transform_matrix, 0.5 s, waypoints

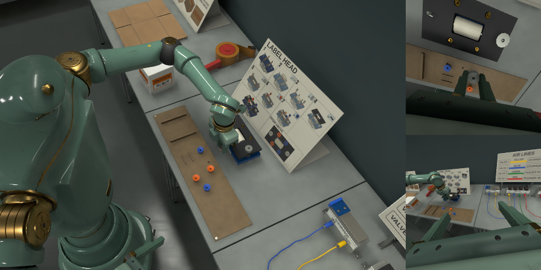R 416 -321 1262, 64 65 -41, 73 -68 5, 110. L 519 157 977, 1 -1 -100, 52 -85 1, 24. Base. Camera 473 -530 2000, -2 58 -81, 100 3 0
right matrix: 0.242 0.728 0.642 0.416 0.330 -0.684 0.651 -0.321 0.912 0.054 -0.406 1.262; gripper: 0.110
left matrix: 0.852 0.524 0.009 0.519 0.524 -0.852 -0.009 0.157 0.003 0.013 -1.000 0.977; gripper: 0.024
base: 0.000 0.000 0.000

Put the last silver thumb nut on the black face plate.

right matrix: 0.242 0.727 0.642 0.416 0.331 -0.684 0.650 -0.321 0.912 0.055 -0.407 1.262
left matrix: 0.729 0.685 0.006 0.531 0.685 -0.729 -0.007 0.270 0.000 0.010 -1.000 0.984; gripper: 0.000
